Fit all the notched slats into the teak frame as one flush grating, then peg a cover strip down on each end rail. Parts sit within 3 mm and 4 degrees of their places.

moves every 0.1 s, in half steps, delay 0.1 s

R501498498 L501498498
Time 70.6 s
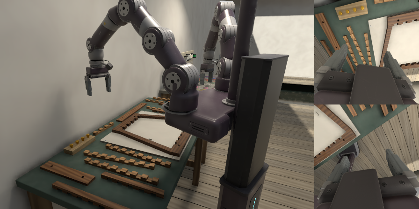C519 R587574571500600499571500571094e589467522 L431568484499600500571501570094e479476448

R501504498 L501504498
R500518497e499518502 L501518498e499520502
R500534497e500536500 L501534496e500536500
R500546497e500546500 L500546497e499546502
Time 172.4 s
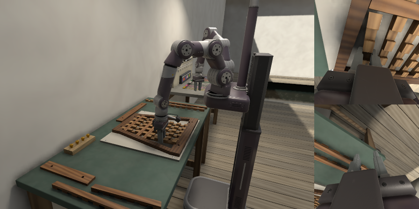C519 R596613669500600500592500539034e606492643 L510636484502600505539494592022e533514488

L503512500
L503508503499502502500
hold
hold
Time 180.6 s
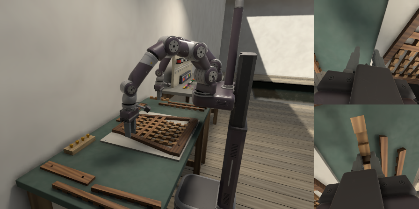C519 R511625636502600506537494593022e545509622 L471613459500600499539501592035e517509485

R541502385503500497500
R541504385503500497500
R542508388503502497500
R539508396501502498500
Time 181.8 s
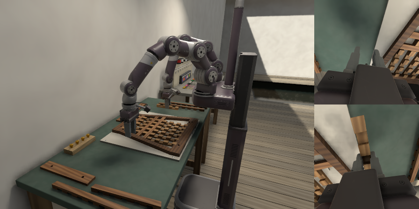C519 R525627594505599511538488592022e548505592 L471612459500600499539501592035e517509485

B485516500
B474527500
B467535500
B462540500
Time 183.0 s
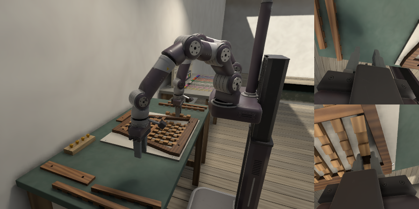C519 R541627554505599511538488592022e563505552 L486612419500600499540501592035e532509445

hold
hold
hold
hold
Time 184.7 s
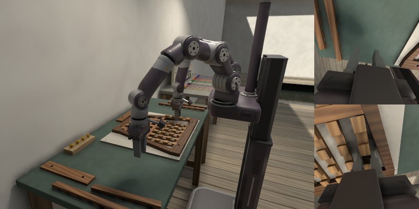C519 R540633554505599511538488592022e561511552 L486613419500600499540501592035e532509444

R503504497
R504502495497502500500
R504506498492504503500
R503510500486502507500
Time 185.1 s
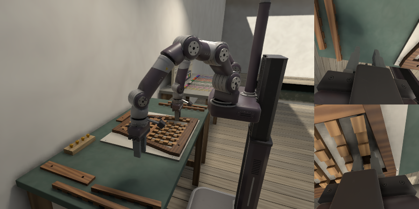C519 R541635553505599510539489592022e560512552 L486613419500600499540501592035e532509444

R503516500483500507500
R504516501488500505500
R503512503495498503500
R503508500499496502500
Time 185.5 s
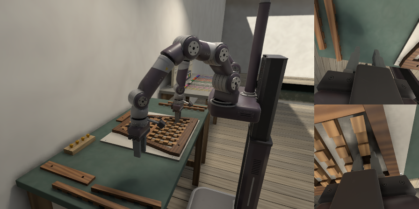C519 R541638553501600501539499592022e558513555 L486613419500600499540501592035e532509444

hold
hold
hold
R502500501498500499510
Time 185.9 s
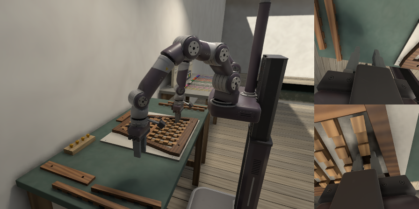C519 R541639553500600500538500593022e558514555 L486613419500600499540501592035e532509444

R502500501498500499508
hold
hold
hold
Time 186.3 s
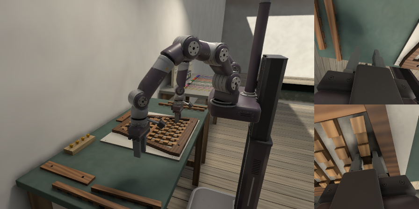C519 R540639553501600500538500592030e557514555 L486613419500600499540501592035e532509444

hold
R504484501
R503468503
R502446513
R504434530500500500505
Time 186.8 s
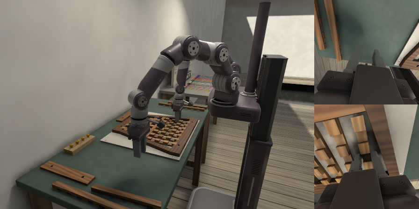C519 R541636553501600499538500593030e559511556 L486613419500600499540501592035e532509444

R505446568
R506470603
R509486621
R508492628
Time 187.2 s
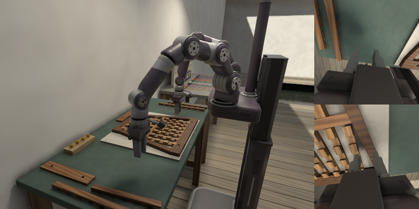C519 R541625566500600499538501593035e564502566 L486613419500600500540500592035e532509444

R508494631
R511492631
R509492630
R509494630
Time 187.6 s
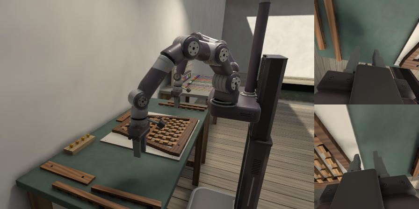C519 R542624593500600498538502593035e568502585 L486613419500600499540501592035e532510444

R508494631
R510492633
R509492630
R510494620
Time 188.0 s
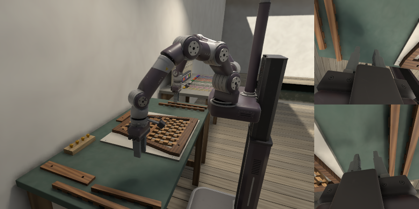C519 R544622621500600498538502593035e573506600 L486613419500600499540501592035e532510444

R508496589
R505496555
R505498525
hold
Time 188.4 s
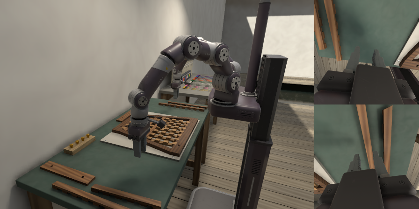C519 R545622640501600498538501592035e576510610 L486612419500600499540501592035e532510444

hold
hold
hold
hold
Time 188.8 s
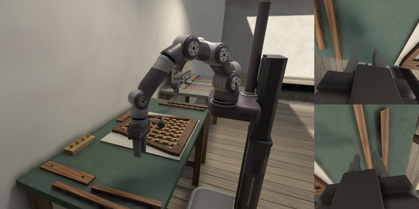C519 R545622641501600499538501593035e576510610 L486612419500600499540501592035e532510444

R500498500
R499500502
hold
hold
R503498500
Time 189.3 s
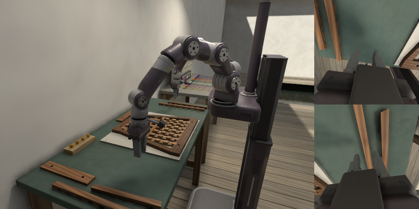C519 R544622641501600499538501593035e576511610 L486613419500600499540501592035e532510444

hold
R512510495
R530530486502502501500
R544546483
R550556479
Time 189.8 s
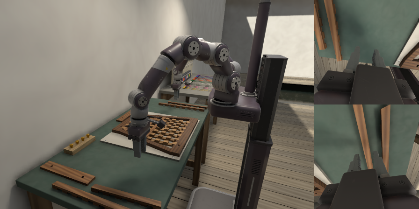C519 R547625640500600500538500592035e576511611 L486613419500600499540501592035e532510444

R541554483
R525544490
R512530495
R507518498
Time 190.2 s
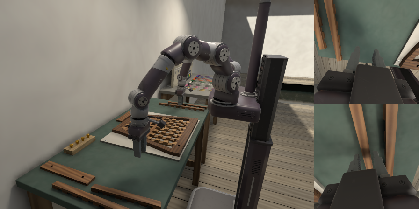C519 R555637636500600500539500592035e576518614 L486612419500600499540501592035e532510444

R503508500
R502502501
hold
R502498501500500500466
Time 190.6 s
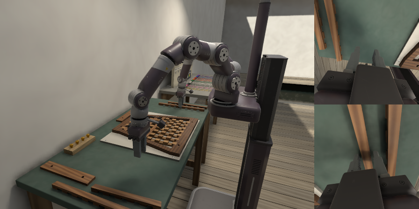C519 R556639636500600500539500592035e576519614 L486612419500600499540501592035e532510444

hold
hold
hold
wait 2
R503486500
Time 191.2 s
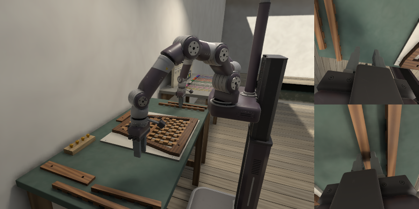C519 R556639636500600500539500592021e576519614 L486612419500600499540501592035e532510444

R503468497
R500442484500494500500
R497426463498486499500
R490434426498474499500
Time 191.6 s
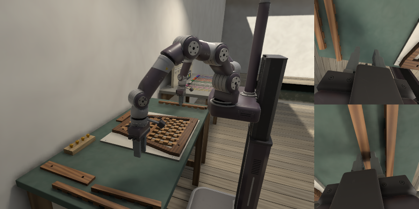C519 R555632635500600500537500593021e577513612 L486612419500600499540501592035e532510444

R484454393497462497500
R483476376497454497500
R482492374497454497500
R484498372495454496500
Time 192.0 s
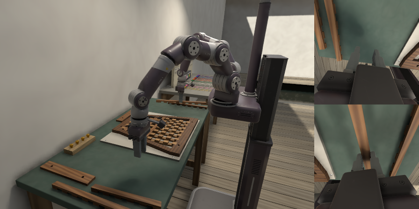C519 R552622615502600500512500599021e576502597 L486613419500600499540501592035e532510444

R484498372494452498500
R482498371496452499500
R484500372496454499500
R485500371494454498500
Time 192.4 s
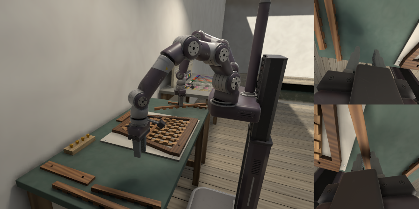C519 R548622587504600500478501597021e570499580 L486613419500600499540501592035e532510444

R485500371493452499500
R482498371493452499500
R482498371493454499500
R484498372493454499500
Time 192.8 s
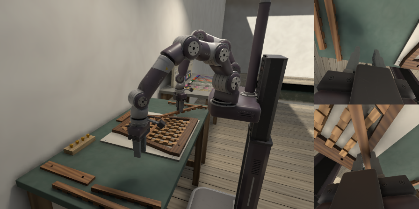C519 R544622560506600499446504584021e567500561 L486613419500600499540501592035e532509444

R484500372493452499500
R482500371491454498500
R482502374491454498500
R485512389493460499500
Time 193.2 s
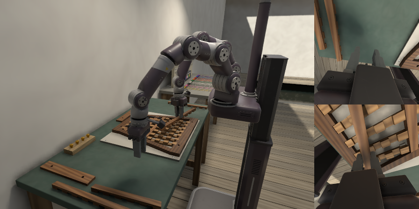C519 R540622533508600498421508560021e566503544 L486613419500600499540501592035e532509444

R489524409494468500500
R495526445496480502500
R500520479497492500500
R503510497497498500500
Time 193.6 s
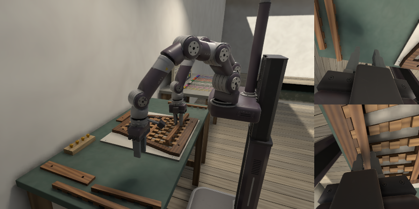C519 R537627513510599497409510539021e564511533 L486613419500600499540501592035e532509445

R502504501
hold
R503498500
hold
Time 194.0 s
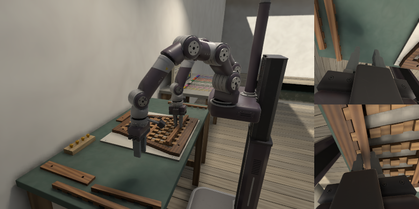C519 R537628513510599496408511539021e564512533 L486613419500600499540501592035e532509445

hold
R502510501
R502520501
R505516504
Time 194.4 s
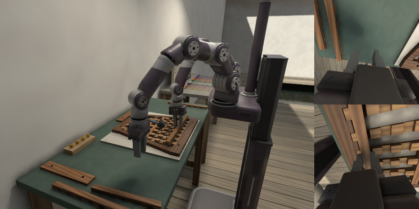C519 R537630513510599496408511539021e563514532 L486613419500600499540501592035e532509445

R505506507
R506502508
R505502504
R503504500
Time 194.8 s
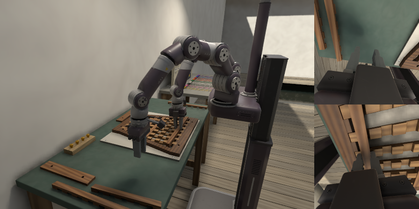C519 R537631514510599496408511539021e563514532 L486613419500600499540501592035e532509444

R500508497
R498508499
R502508501
R497504503
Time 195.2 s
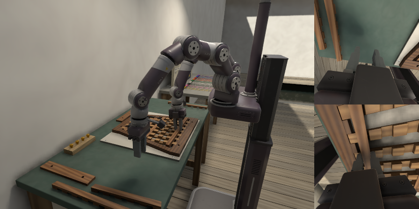C519 R537633514510599496408511539021e562516532 L486613419500600499540501592035e532509445

R493502505500500503500
R496504505505500512500
R502504501509500521500
R503500500505500515500
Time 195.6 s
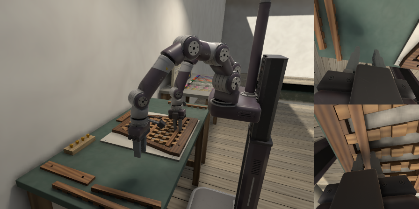C519 R537635514504600499408504539021e564516530 L486612419500600499540501592035e532509444

R503498500502500504500
hold
hold
R503498500500500500510
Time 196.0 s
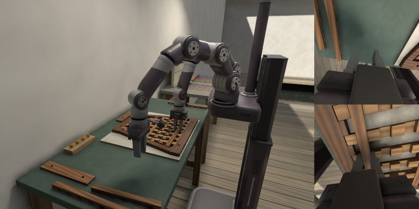C519 R536635514500600500408500539021e564515530 L486613419500600499540501592035e532509445

R502498501500500500507
hold
R503500503
hold
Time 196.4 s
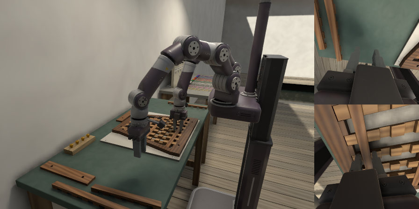C519 R536635514500600500408500539028e564515530 L486613419500600499540501592035e532509445

hold
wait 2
R503488500 L487504502
R505474504 L465512501
R504452520500506500500 L429526502
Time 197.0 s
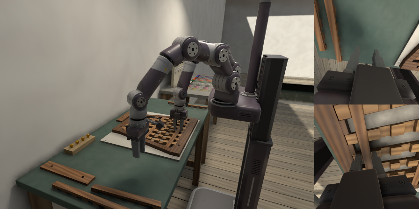C519 R537633514500600500408500539028e564515530 L484613419500600499540501592035e531510444

R507434543500512500506 L405536503
R512426571500518500500 L418532503
R518428595500524500500 L451518502
R523444607500528500500 L480504501
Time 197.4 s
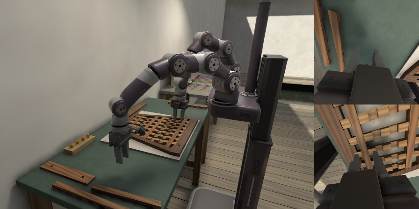C519 R538620525500600500412500548034e569503537 L466620419501600500539500592035e521525444

R526460610501530498500
R525480609501530498500
R523492607503528500500 L500498500
R523498607503528500500
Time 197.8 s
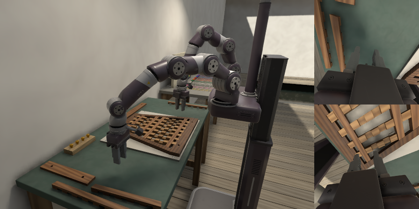C519 R543613548500600499425500566034e574493553 L465621419500600499539501592035e519528444

R526500610501530498500
R529500610501530498500
R532498607503528500500
R533498608503528500500
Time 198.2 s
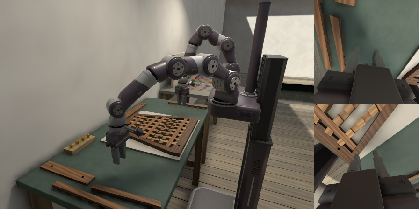C519 R548613571500600499440501580034e576492567 L465621419500600499539501592035e519528444

R533500608503530500500
R535500607503530500500
R536500605503528500500
R537498606503528500500
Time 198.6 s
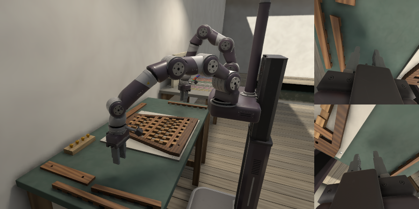C519 R555613593500600499459501591034e580491581 L465621419500600499539501592035e519528444

R540498606501530498500
R542500605501530498500
R543500603503528500500
R546500603503528500500
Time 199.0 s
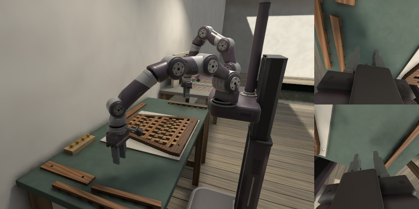C519 R564613618500600499481501598034e587493597 L465621419500600499539501592035e519529444

R549500603501530498500 L503498500
R550500601501530498500
R551500600503528500500
R551498600503528500500
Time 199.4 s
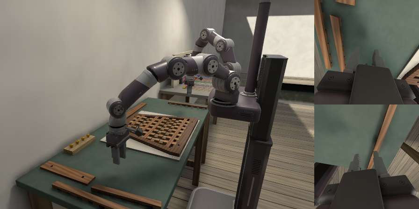C519 R572613636500600499500501600034e592495606 L465621419500600499539501592035e519529444

R554498600501530498500
R558500598501530498500
R561500595501530498500
R561500592501528498500
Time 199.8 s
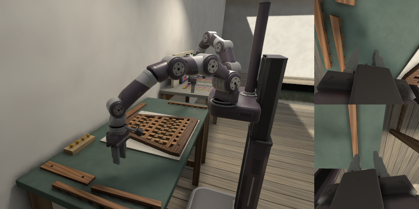C519 R584613657500600499522501598034e600500617 L465621419500600499539501592035e519529444

R557500584503526500500
R544500562503520500500
R528498538501512498500
R513498516
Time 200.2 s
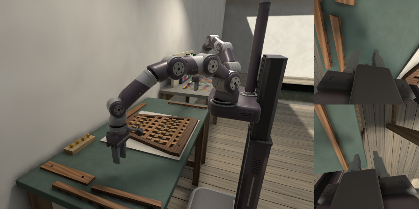C519 R594613672499600499537501593034e606506625 L465621419500600499539501592035e519529444

hold
hold
R503498500
hold
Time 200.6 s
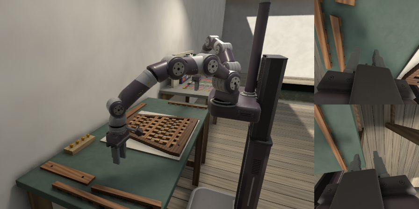C519 R594613673500600499538501592034e607507626 L465621419500600499539501592035e519529444

hold
hold
L501498498
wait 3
B501503500
B506514500
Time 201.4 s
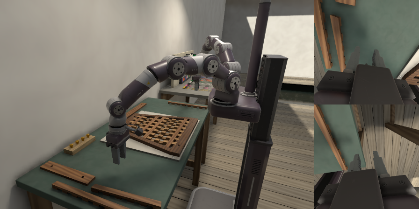C519 R594613673500600499538501592034e607507626 L465621419500600499539501592035e519529444

B512528500
B517540500
L494510489 B520549500
B521553500
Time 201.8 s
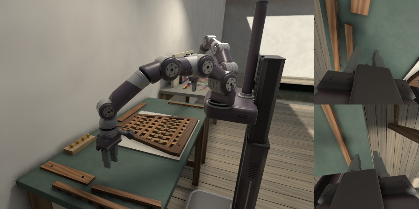C519 R582613661500600499538501592034e594506613 L452621407500600499539501592035e506529431

R501500498 B520551500
B518545501
B514533500
B509519500
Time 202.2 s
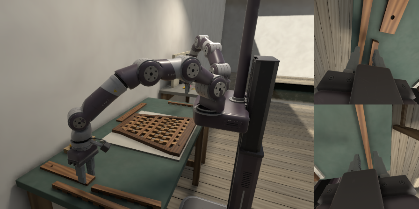C519 R567613647500600500538500592034e582507601 L438621392500600500539500592035e495528419

hold
hold
hold
hold
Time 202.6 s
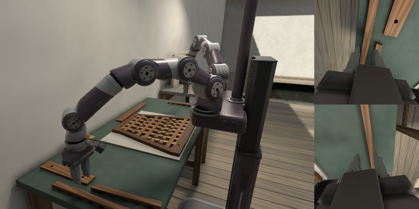C519 R566613645500600499538501592034e578507598 L437620391500600499539501592035e491528416

hold
hold
hold
hold
